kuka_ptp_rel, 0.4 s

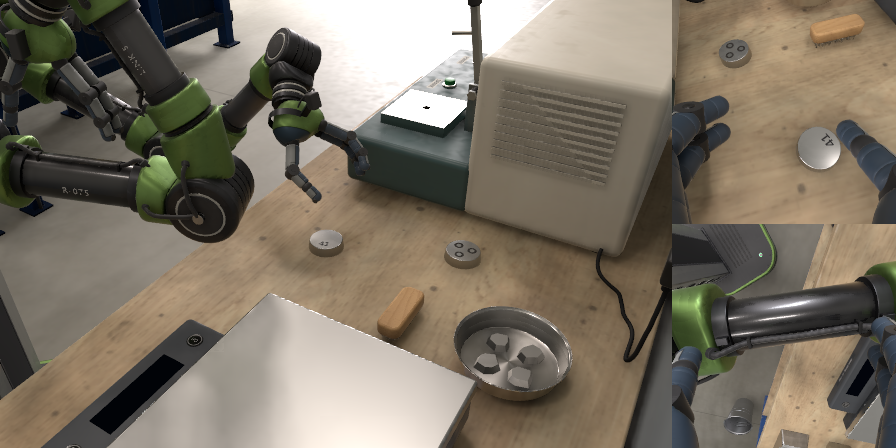R joints 21 78 129 -2 112 1, 250 -285 1181, -3 1 -100, 91 -41 -3, 126, tips 0 -75 146, 12 74 147, -12 74 147. L joints -29 55 81 57 -106 66, 635 -250 1013, 43 -65 -62, -88 -45 -13, 83, tips 0 50 146, 12 -50 147, -12 -50 147. Torso joints 382. Camera 444 -1104 1541, 17 80 -58, 97 -23 -2

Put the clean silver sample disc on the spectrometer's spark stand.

L: PTP_REL {A1 -2.74, A2 -3.97, A3 1.07, A4 -3.11, A5 2.26, A6 0.36}
L: GRIP(83.8)
